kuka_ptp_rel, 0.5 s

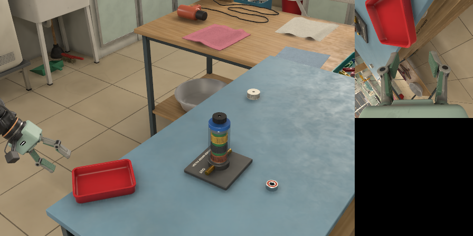R joints -31 99 115 99 -41 -90 -15, 721 226 59, 44 -50 -75, -50 56 -66, 58. Torso joints 449. Base. Camera 219 -646 788, 64 55 -54, 63 -77 -4

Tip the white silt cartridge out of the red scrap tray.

PTP_REL {A1 -3.93, A2 -6.55, A3 9.2, A4 9.4, A5 -19.63, A6 -2.62, A7 10.77}
